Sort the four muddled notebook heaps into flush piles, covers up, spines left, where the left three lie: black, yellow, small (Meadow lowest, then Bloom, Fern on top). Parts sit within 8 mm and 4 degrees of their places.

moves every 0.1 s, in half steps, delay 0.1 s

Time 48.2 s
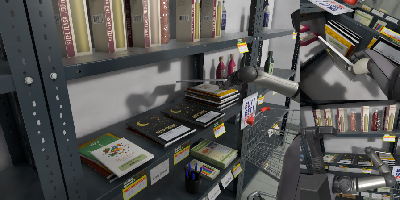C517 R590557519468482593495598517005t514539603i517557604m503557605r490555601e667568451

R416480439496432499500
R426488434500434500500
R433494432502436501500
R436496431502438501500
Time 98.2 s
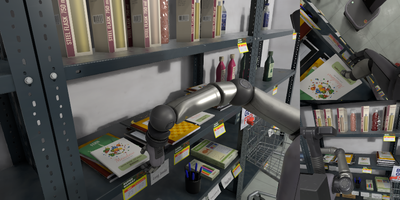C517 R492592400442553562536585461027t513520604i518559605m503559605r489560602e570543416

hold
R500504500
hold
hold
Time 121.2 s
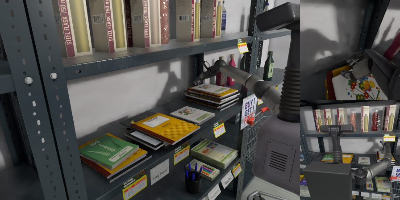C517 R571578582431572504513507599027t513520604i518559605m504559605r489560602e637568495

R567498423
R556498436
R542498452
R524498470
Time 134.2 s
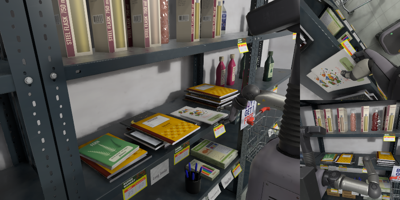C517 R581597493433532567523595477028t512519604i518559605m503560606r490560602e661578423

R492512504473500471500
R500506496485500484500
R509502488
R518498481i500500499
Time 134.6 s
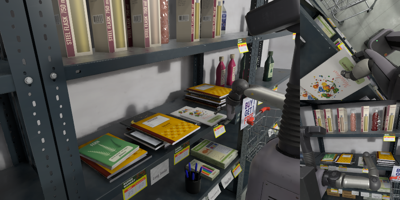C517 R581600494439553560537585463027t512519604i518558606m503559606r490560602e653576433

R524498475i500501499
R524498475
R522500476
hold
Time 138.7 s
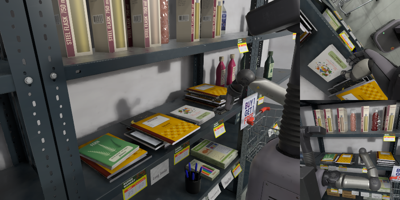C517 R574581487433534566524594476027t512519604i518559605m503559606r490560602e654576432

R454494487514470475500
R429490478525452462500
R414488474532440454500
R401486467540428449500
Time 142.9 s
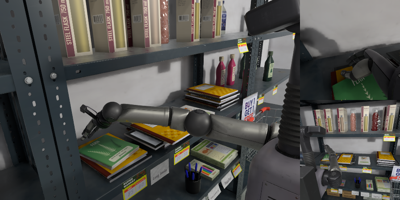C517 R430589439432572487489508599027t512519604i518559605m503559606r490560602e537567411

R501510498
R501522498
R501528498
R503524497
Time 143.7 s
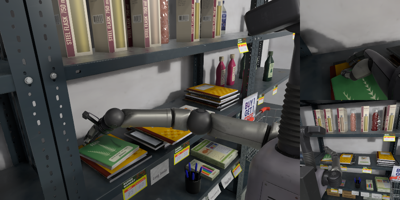C517 R433594436432572487489507599027t512519604i518559605m503559606r490560602e540569417

R531498469
hold
R504490495r499499500
R500484500
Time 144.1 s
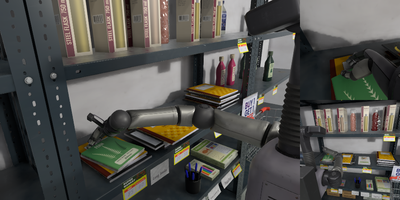C517 R437594431432572487489507599027t512519604i518559605m503559606r490560602e545568425

R514484492
R532490478
R557496462e534496545
R572498450r501500500
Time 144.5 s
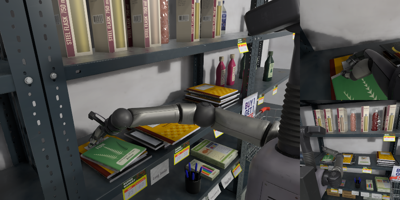C517 R440592430432572487489508599027t512519604i518559605m503559606r489560602e546566426

R571498452
R558498460
R535500475
R516496487
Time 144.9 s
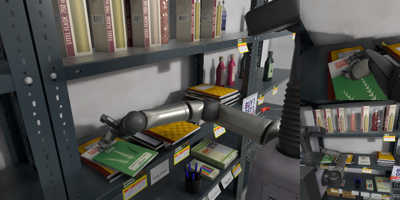C517 R451592422431572487489507599027t512519604i518559605m503559606r490560602e552565434

R504478495
R503458497498502499500r499499499
R516454491489518500500
R538466484476540502500
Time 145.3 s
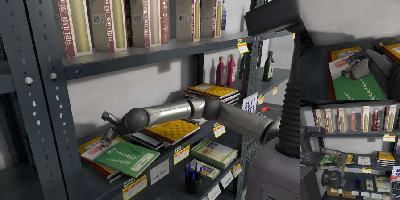C517 R452589421432572487489508599027t512519604i518559605m503559606r490560602e553564434

R568480472457572505500e493498491
R593488462441598510500r500501501e493498491
R610492456430612515500e501474492
R616494454427618519500e520440497
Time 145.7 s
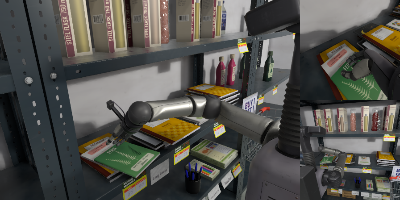C517 R462584418426568497523529593027t512519604i518559605m503559606r489559602e552562433

R617498454426618526500e541418505
R620504453427616530500e553424513
R620510453427614537500e559458531
R616516454429610542500
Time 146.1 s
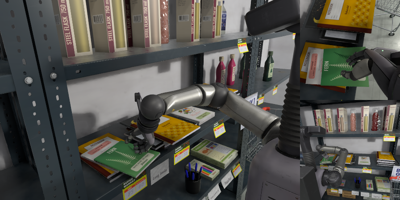C517 R483584410423558525564571531027t512519604i518559605m503559606r489560602e558551433

R596520461441592538500
R573524470456570531500
R541534481474540518500
R518544492
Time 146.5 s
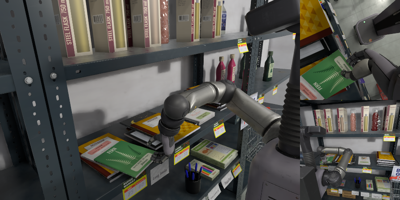C517 R498586405428553544549584479027t512519604i518559605m503559606r489560602e567550440

R503552499495506502500
R498552499
R498536499
hold
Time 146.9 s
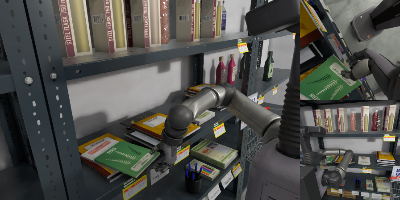C517 R500596404430553547544585470027t512519604i518559605m503559606r489560602e568553442

hold
R501500498
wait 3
R498500499
hold
hold
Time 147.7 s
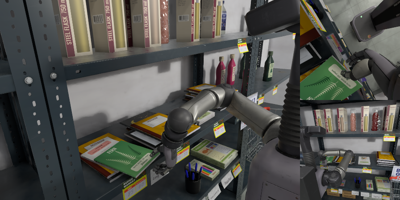C517 R500597404430553547544585470027t512519604i518559605m503559606r489560602e568554442

R499500497
hold
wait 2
R491500507
R481500516502498501500
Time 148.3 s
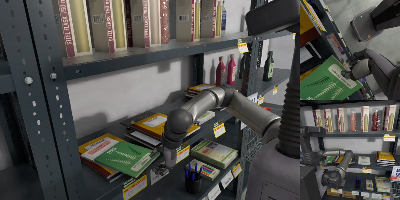C517 R500597404430553547544585470027t512519604i518559605m503559606r489560602e568555442

R469500525
R466500528500496500500
R469500525
R476498519501496503500
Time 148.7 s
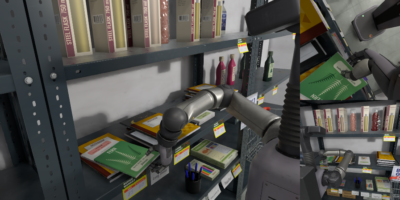C517 R496597407429553547544585471027t512519604i518559605m503559606r489560602e567555442

R488492508510498514500
R500486500519500529500e511494504
R509478493531500548500e517488506
R512472490537500561500e518484504
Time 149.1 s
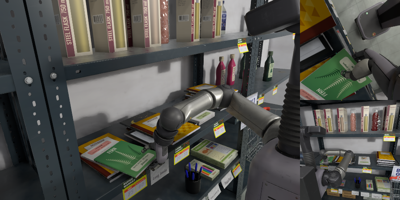C517 R493597410427549547541587473027t512519604i518559605m503559606r489560602e568555443

R512472490537500561500e511484500
R511476489530500550500t500504500i500496500m500495499r500495500
R507484492519500530500t500505500i500495500m500494499r500494500
R503490497510500514500m500497500r500494500
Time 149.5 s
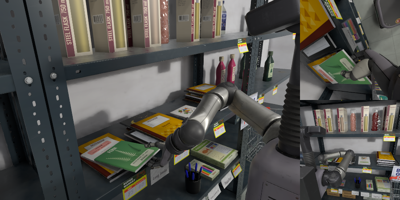C517 R495591409416508554507600495026t512520604i518559605m503559606r489559603e570553443

Rt500504500i500495500m500501500r500494500
R500498500t500504500i500495500r500494500
Ri500495500r500499499
Rt500504500i500494500
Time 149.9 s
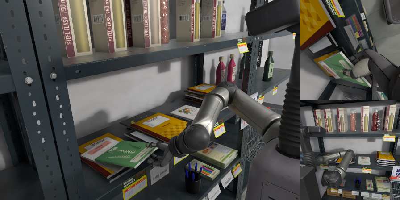C517 R495589409416501554500600500017t512525604i518553606m503557605r489552603e570552443

Rt500504500i500499500
Rt500504500
Rt500504500
Rt500504500
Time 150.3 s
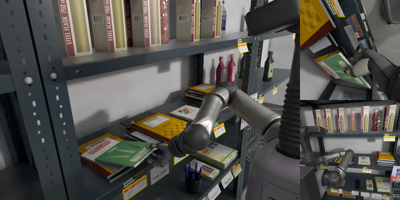C517 R495589409416501554501600500012t513530604i518551606m503557605r489553602e570552443

Rt500504500
Rt500504500
Rt500502500i500497499
Rt501507497i499492498m500497499
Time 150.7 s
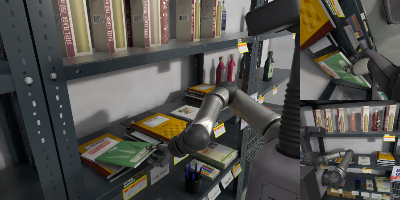C517 R495590409416501554501600500009t513533605i518552606m503557605r489553602e570552443

Rt502515493i499487496m500495498r501498500
Rt502520490i499485494m500493498
Ri499485494r501497499
Ri499484494
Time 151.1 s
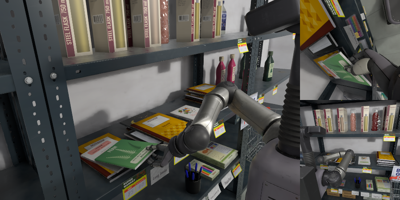C517 R495590409416501554501600500004t513536604i518551606m503553604r490553602e570552443

Ri499485494
hold
hold
R501496498
R501486498503500503500
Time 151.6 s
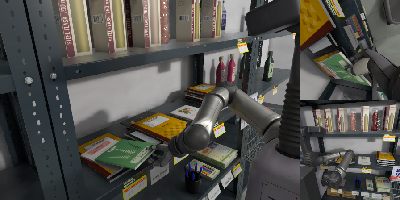C517 R495590409416501554501600500003t513536604i518551606m503552604r490552602e570552443

R501472498504500506500
R501450496507500511500
R501432496509500516500
R503418497512500519500
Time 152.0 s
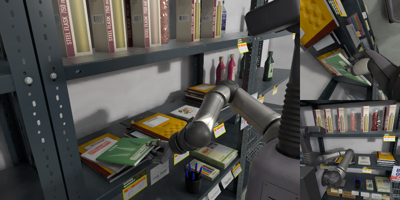C517 R495584409416497554497600502004t512535604i518550605m503552604r490553602e571551442

R503416497512500519500
R503424497511500517500
R501438496508500514500
R501460498505500508500t504520491i499486495
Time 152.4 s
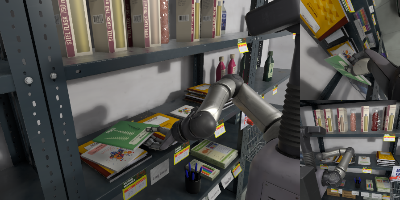C517 R496570408417484553487599508004t512535604i518550605m503552604r490552602e574545441

hold
hold
R501498498501500503500
hold
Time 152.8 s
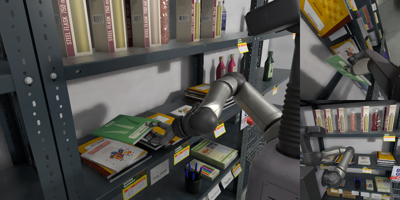C517 R496567408417482553484598510004t513535604i518550606m503552604r490552602e575543440

hold
B500499500
B500490500
B500476500
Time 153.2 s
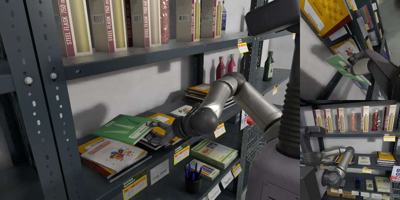C517 R496567408417481553484598510004t513535604i518550606m503552604r490552602e575543440

B500466500
B500467500
B500480500
hold
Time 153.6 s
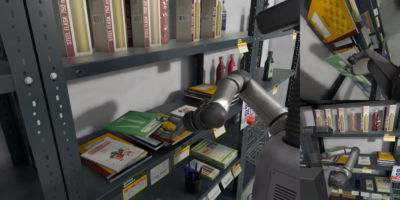C517 R505567417418481553484598510004t513535604i518550606m503552604r490552602e583543449

hold
hold
hold
hold
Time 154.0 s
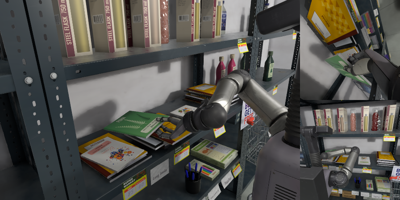C517 R505567417417481553484598510004t513535604i518550606m503552604r490552602e584543450

hold
hold
R516498536
R535498577500502500500
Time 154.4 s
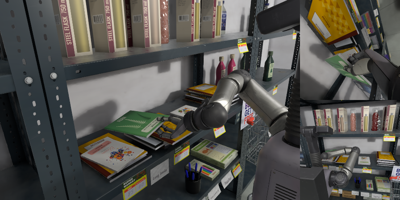C517 R505567418417481553484598510004t513535604i518550606m503552604r490552602e584543450

R556498624500504500500
R568500649500506500500
R579500664500508500500
R587500672502508501500
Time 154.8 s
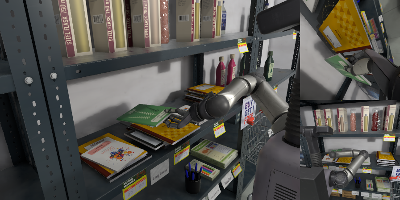C517 R515567439419481555484598510004t513535604i518550606m503552604r490552602e602548458

R598498667501508503500
R605498659501508503500
R611498642499508502500t505520491r499498499
R615498631500508500500
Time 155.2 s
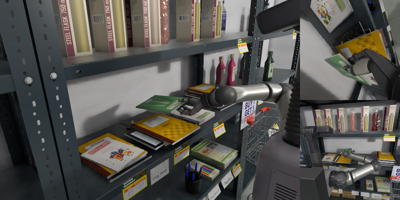C517 R532567467421481558484598511004t513535604i518550606m503552604r490552602e634561459

R618498623500508500500
R618498623
R617498621502506501500
R615498620502506501500
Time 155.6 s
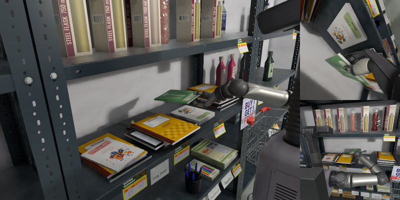C517 R552567489423481561485598511004t513535604i518550606m503552604r489552601e655573449

R615498616502508501500
R612498612
R616498607500506500500e526514471
R623500604500506500500
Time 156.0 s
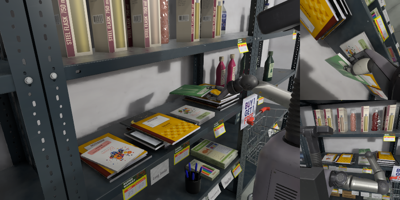C517 R570567507425481564485598512004t513535604i518550606m503552604r489552601e663580441

R636498600502508501500
R644498595502508501500
R651498588502508501500
R648498579
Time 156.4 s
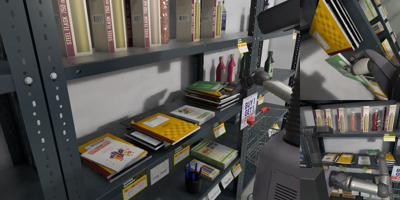C517 R597567527428481567486598513004t513535604i518550606m503552604r489552601e667582437

R639498569500506500500
R622498556
R593498541502504501500t503519491m501497498r500499500
R564500528501504498500
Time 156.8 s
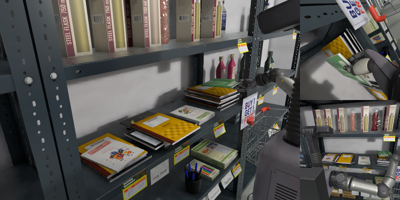C517 R621567538430481569486598513004t513535604i518550606m503552604r489552601e666583437

R532512516495502492500
R510526508487502484500
R499538504480502480500
R495542502478502479500
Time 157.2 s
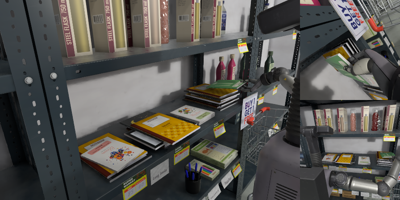C517 R627571541430488570492599509004t513535604i518550606m504552603r489553602e665582439

R496530500484500485500
Rt503515494i499489496m500498500
R499502497497500497500t501505499i499496499m500499500r500499500
R499500497t500499500i500501500m500501500r500501500
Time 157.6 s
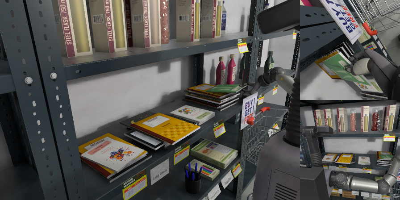C517 R626576542429500571499600500004t513535604i518550606m504552604r489553602e663580441

Rt500498500i500502500m500502500r500503500
Rt500497500i500503500m500504500r500505500
Rt500495500i500503500m500505500r500505500
Rt500488500i500507499m500509501r500507500
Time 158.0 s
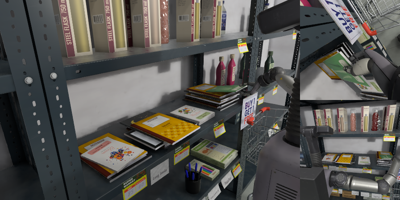C517 R626576542430501571500600499010t513532604i518554606m504555604r489556602e663580441

Rt500488500i499507498m499506501r500504500
Rm499502501r501501500
Rm499498501
Ri500499500
